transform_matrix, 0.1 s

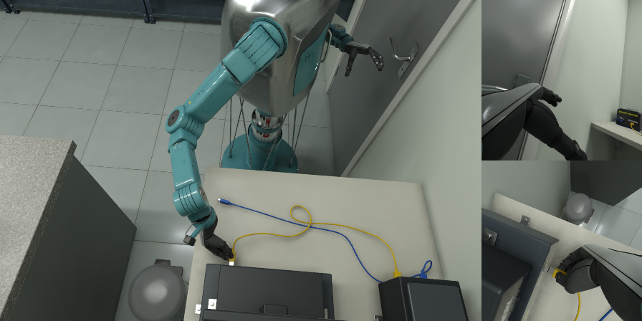R 266 -658 58, 91 8 -41, -40 -17 -90, 6, tips 19 55 118, 21 76 127, 4 76 125. L 278 192 78, 52 -80 -30, -80 -32 -51, 96, tips 15 12 123, 21 -106 124, 4 -106 125. Base. Camera 378 -822 936, -26 42 -87, 82 57 3
right matrix: 0.144 -0.395 0.907 0.266 -0.982 -0.166 0.084 -0.658 0.118 -0.903 -0.412 0.058; gripper: 0.006; thumb: 0.019 0.055 0.118; index: 0.021 0.076 0.127; middle: 0.004 0.076 0.125
left matrix: -0.315 -0.797 0.515 0.278 -0.504 -0.319 -0.803 0.192 0.804 -0.512 -0.301 0.078; gripper: 0.096; thumb: 0.015 0.012 0.123; index: 0.021 -0.106 0.124; middle: 0.004 -0.106 0.125
base: 0.000 0.000 0.000

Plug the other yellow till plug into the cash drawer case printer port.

right matrix: 0.160 -0.378 0.912 0.267 -0.981 -0.163 0.104 -0.659 0.109 -0.911 -0.397 0.058; gripper: 0.000; thumb: 0.021 0.067 0.110; index: 0.020 0.063 0.125; middle: 0.004 0.071 0.124
